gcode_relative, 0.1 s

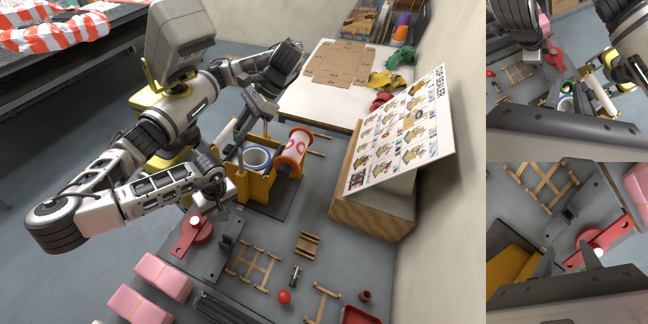R 318 -239 133, 0 0 -100, -49 -87 1, 48. L 314 -76 332, -39 -43 -81, -74 67 0, 24. Base. Camera 565 -502 749, -34 58 -74, 89 46 -5

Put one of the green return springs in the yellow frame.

T2 G91 G1 X1.5 Y-4.5 Z-0.4 A-0.1 B0.1 C0.5 S0.0
